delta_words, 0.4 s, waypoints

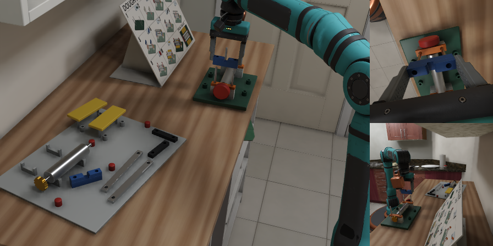R 167 649 1365, -1 100 -1, -96 -1 27, 78. Camera 807, 3 55 84, 100 -6 0

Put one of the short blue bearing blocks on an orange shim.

R right 2 down 2 away 3 tipaway 0 close 10
